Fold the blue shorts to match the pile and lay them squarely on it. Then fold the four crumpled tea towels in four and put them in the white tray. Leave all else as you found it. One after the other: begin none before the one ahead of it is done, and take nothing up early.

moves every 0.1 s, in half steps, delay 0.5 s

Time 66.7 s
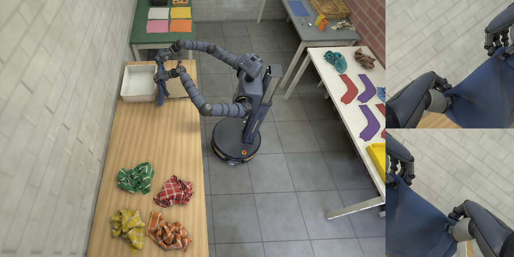C558 R435777578461591486411459482000t517546621i520561625m504560625r488556622l472556609e537780626 L437777534460591511590541488000t517455622i522439626m503440626r488442620l472444610e520772462

R480508562500500504500 L480508562
R479508561502500505500 L480510559500498504500
R483510552502502505500 L483508552500498504500
R489508539 L488506538500498504500
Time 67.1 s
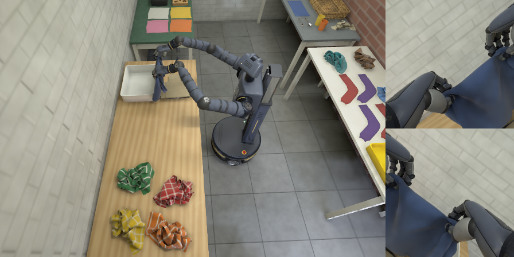C558 R430778594457589486413455482000t517546621i520561625m504560625r488556622l472556609e538782630 L431778549456589511589545489000t517455622i522439626m503440626r488442620l472444610e518771475

R494504521 L495504520500500504500
R498498508499500502500 L497500505
hold
hold
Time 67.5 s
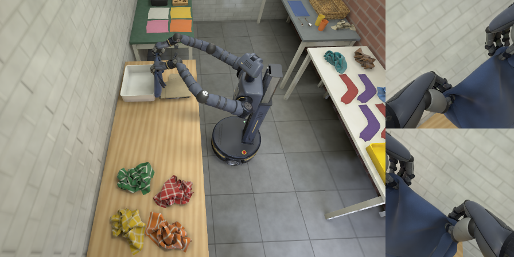C558 R426780604454588486414453482000t517546621i520561625m504560625r488556622l472556609e538785631 L427780560454588510588547489000t517455622i522439626m503440626r488442620l472444610e517773489

R502498501
hold
hold
hold
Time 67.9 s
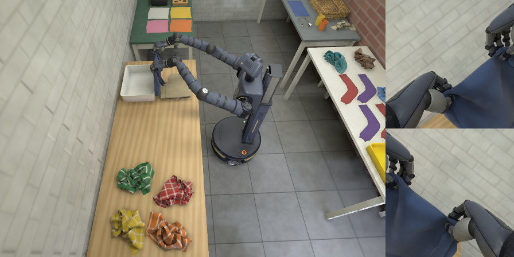C558 R425781607453587486414452482000t517546621i520561625m504560625r488556622l472556609e538785631 L426781563453587511587548489000t517455622i522438626m503440626r488442620l472444610e517773493

hold
hold
hold
hold
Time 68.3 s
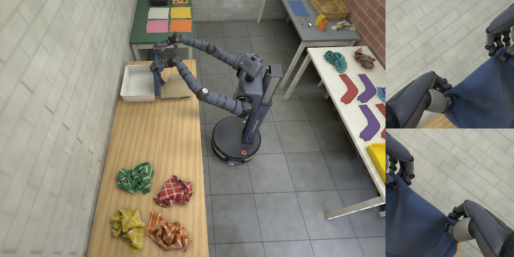C558 R425781607453587486414452483000t517546621i520561625m504560625r488556622l472556609e538786631 L426781563453587511587548489000t517455622i522438626m503440626r488442620l472444610e517773493

hold
hold
hold
hold
